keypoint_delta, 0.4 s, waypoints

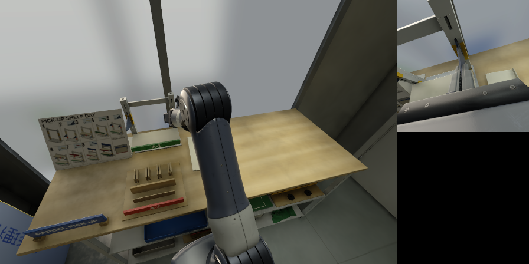R -131 535 715, -19 57 80, 97 0 23, 3. Base. Camera 783, 0 67 74, 100 0 0

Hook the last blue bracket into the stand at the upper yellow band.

R500512501504500502496500500
